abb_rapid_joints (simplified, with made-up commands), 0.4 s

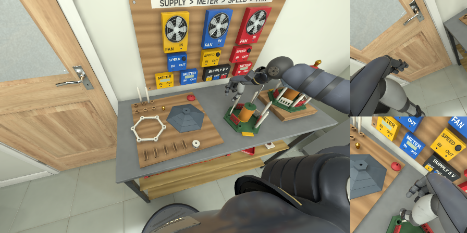R joints 109 99 -109 109 87 -52 13, 454 -477 182, 1 13 -99, 100 0 1, 14, tips 15 26 124, 15 68 125, 7 42 73, -10 41 65, -22 39 60. L joints 91 87 -64 131 82 -83 44, 420 340 312, 0 0 -100, -100 0 0, 96, tips 15 12 123, 21 -106 124, 4 -106 125, -13 -107 122, -28 -104 102. Torso joints 709. Base. Camera 120 -32 597, 60 -27 -76, -41 -91 0
T_ROB_R: MoveAbsJ [108.8,99.0,-109.3,108.7,87.1,-52.3,12.5], v10, fine, tool0;
T_ROB_R: g_MoveTo 14.1;
T_ROB_R: Set_thumb [14.8,26.1,124.4];
T_ROB_R: Set_index [14.9,67.9,125.2];
T_ROB_R: Set_middle [6.8,42.5,73.1];
T_ROB_R: Set_ring [-9.6,41.0,65.0];
T_ROB_R: Set_little [-21.7,39.2,59.7];
T_ROB_L: MoveAbsJ [90.5,87.1,-64.2,131.0,81.7,-83.2,43.9], v10, fine, tool0;
T_ROB_L: g_MoveTo 96.0;
T_ROB_L: Set_thumb [15.1,12.0,123.1];
T_ROB_L: Set_index [21.1,-105.7,124.2];
T_ROB_L: Set_middle [4.0,-106.3,125.3];
T_ROB_L: Set_ring [-12.5,-106.8,121.6];
T_ROB_L: Set_little [-28.1,-104.4,102.2];
Set_torso [708.5];
Set_base [0.0,0.0,0.0];

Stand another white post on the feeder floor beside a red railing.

T_ROB_R: MoveAbsJ [106.6,89.3,-110.3,119.6,70.5,-52.6,42.8], v300, fine, tool0;
T_ROB_R: g_MoveTo 13.8;
T_ROB_R: Set_thumb [14.7,25.6,124.4];
T_ROB_R: Set_index [14.8,67.8,125.1];
T_ROB_R: Set_middle [5.8,43.5,74.1];
T_ROB_R: Set_ring [-9.6,40.2,65.2];
T_ROB_R: Set_little [-21.6,39.2,59.8];
T_ROB_L: MoveAbsJ [90.5,87.1,-64.2,130.9,81.7,-83.1,43.9], v10, fine, tool0;
Set_base [-0.2,0.0,0.0];
